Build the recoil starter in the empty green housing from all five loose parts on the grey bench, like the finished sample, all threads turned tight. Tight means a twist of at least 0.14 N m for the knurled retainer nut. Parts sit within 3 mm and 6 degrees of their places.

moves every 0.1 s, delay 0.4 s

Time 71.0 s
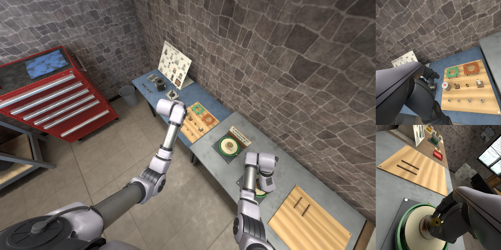C560 R608704268500600501533501406018t515529625i522562626m505563625r488543556l472540551e555646225 L487663363500600500464500407096t515512623i526395624m505394625r484394622l460398603e462642267

Rt502508498i500496499m500497499
Rt500501500i500499500m500499500
Rt500499500i500501500m500501500
hold
R500501500t500500499i500501500m500502500
Rt500499500i500502500
Rt500496500i501506500m500505500
Ri501506500r500498504l500499504
Rt501498500m500503500r500499505l501498506
Rt501501500r500499505l501498507
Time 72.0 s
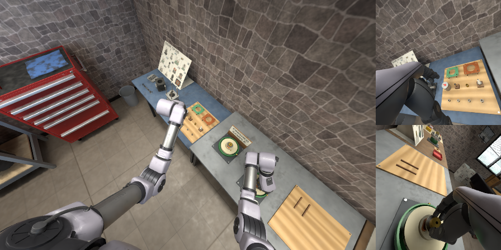C560 R608704268500600500532500405023t514526625i522563626m505565625r488543556l472540551e555646225 L487663363500600500464500407096t515512623i526395624m505394625r484394622l460398603e462642267

R500500500500498500500r500499505
R499500500500495500500r500499505l500500503
R499500501500482500500i500499500r500499504
R499500501500461500500l500500501
R498500501500445500500
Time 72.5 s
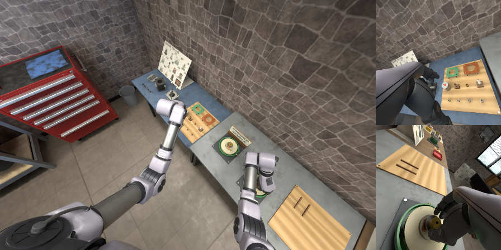C560 R608704268500600500532500405031t515524625i522570626m505569625r488542561l473538557e555646225 L487663363500600500464500407096t515512623i526395624m505394625r484394622l460398603e462642267

R497500500500438500500
R499500500501437499500
R499500499501438499500
R499500499501437499500
R500499499501437500500
